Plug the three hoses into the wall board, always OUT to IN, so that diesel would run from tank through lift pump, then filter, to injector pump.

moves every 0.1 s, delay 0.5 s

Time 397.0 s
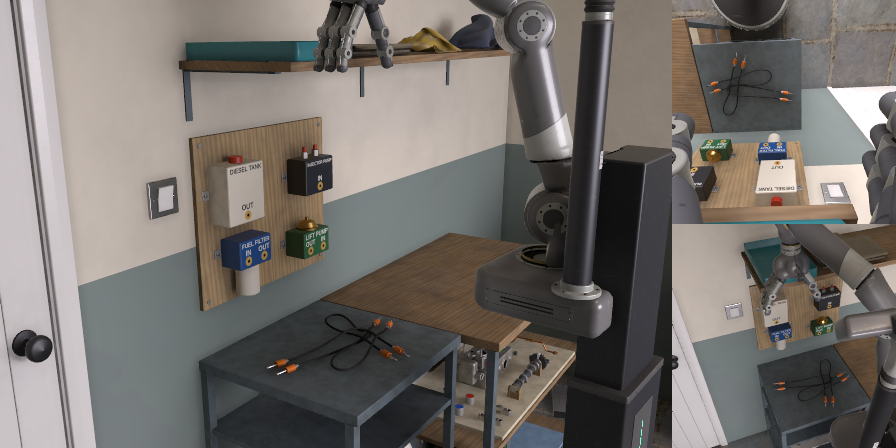C515 R511514615500600500436500423152t500408676i530590678m500590678r470590678e594499616

hold
Ri500503499r500503499
Ri500513494r500513494
Ri500520490r500520490
Ri500528483r500528483
Ri500522485r500522485
Ri500512491r500512491
Ri500506495r500506495
Ri500503497r500503497
Rt500501500m500499500
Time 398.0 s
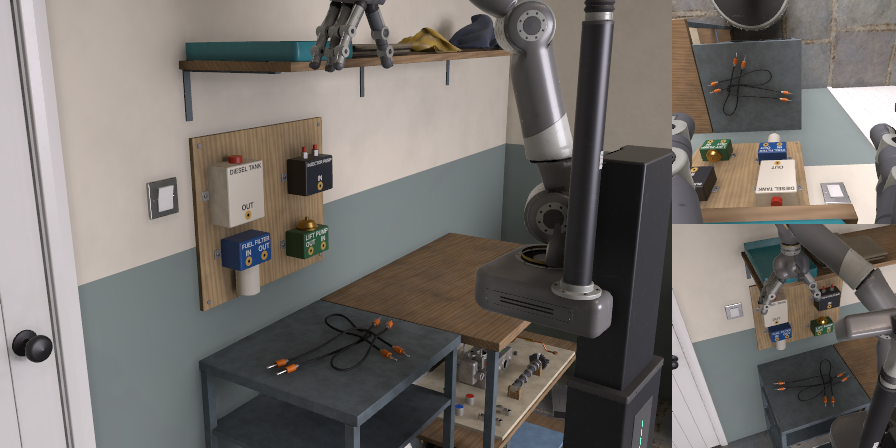C515 R511514615500600500436500423152t500408676i530606671m500590678r470606671e594499616

R504504498500501500500t500509500m500491500
R509509494500502500500t500512500m500488500
R515519490500504500500t500511499m500489499
R519532488500507500500t500509499m500490499
R518543490499510500500t500508500m500489500
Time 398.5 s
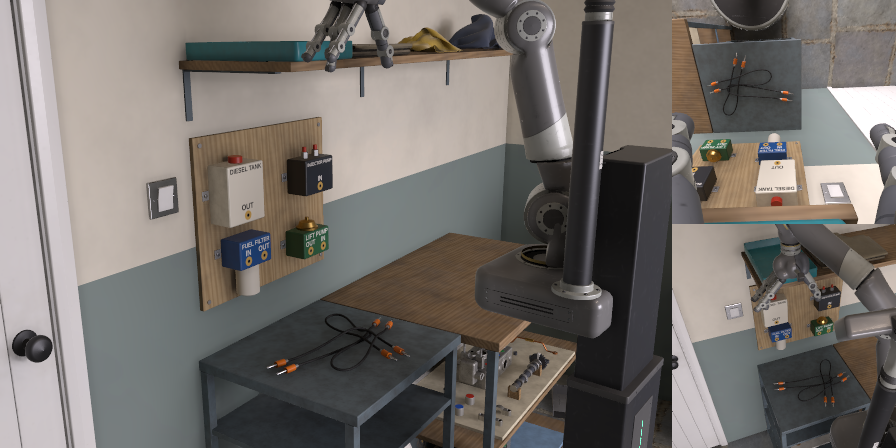C515 R511514615500600500436500423152t500407676i530623659m500590678r470623659e594499616

R513550494499511499500t500507500m500488500
R507554499499512499500t500507500m500488500
R503556503498512499500t500507500m500488500
R500555505498512499500t500507500m500488500
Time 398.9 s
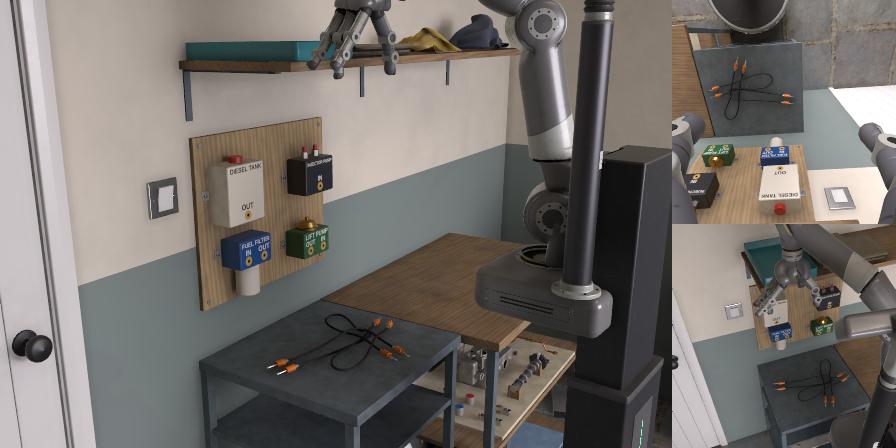C515 R515519613500600500433500426136t500418676i530621660m500578678r470621660e601498614

R497555508498511499500t500508499m500488500
R494556510498511500500t500509500m500488498
R492556512498512500500t500509500m500488493
R490555513497512499500t500510500m500488487
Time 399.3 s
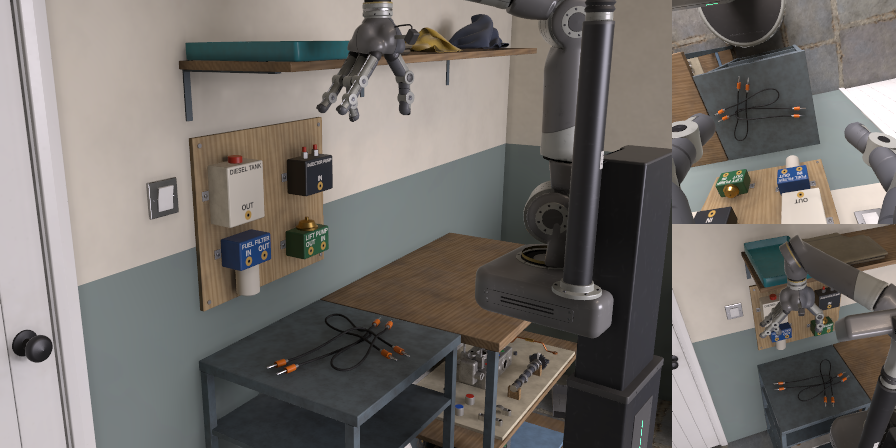C515 R521544610502600498420501440111t500428676i530621660m500563678r470621660e616497609

R489554515497511499500t500510500m500487485
R487554517496511500500t500510500m500489489
R486553517496512500500t500509498m500490494
R484552518495512500500t500511490m500491498
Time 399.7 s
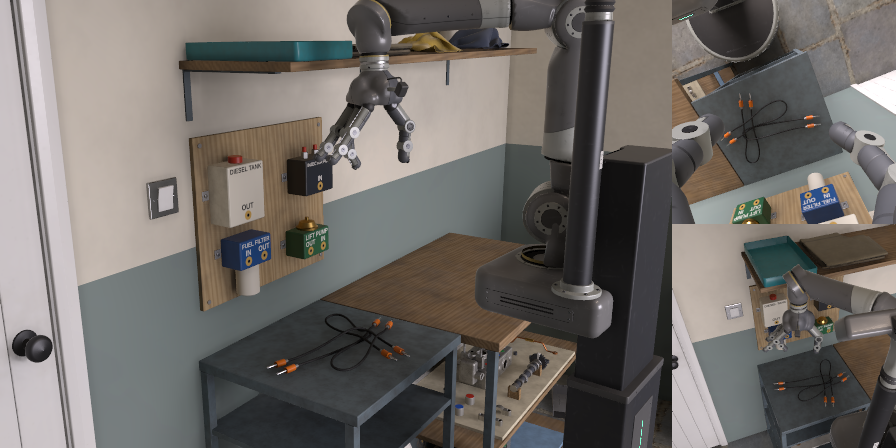C515 R520566613503600495412501453091t500435676i530621660m500550678r470621660e616497609

R482551520495512500500t500512487m500494500
R481550522494512500500t500512484m500495500
R480549522493512501500t500511489m500496500
R478547523493511501500t500509494
